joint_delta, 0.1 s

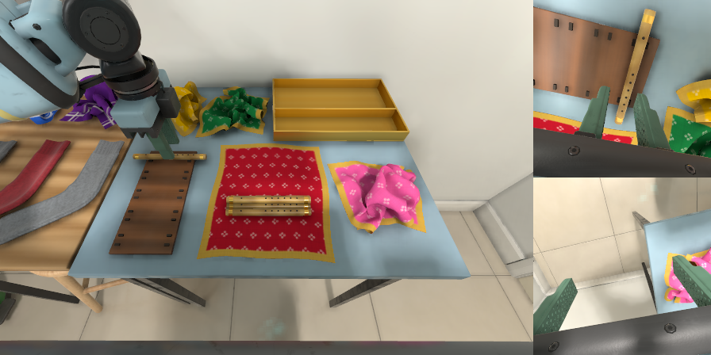R joints 132 83 -58 133 117 -115 57, 337 -364 167, 0 0 -100, 0 100 0, 110. L joints 126 40 -79 102 91 -99 -28, 541 186 54, 0 -1 -100, 100 0 0, 29. Torso joints 217. Base. Head 0 54. Camera 245 0 364, 58 0 -81, 0 -100 0

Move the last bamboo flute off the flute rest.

L489511496490486506480500
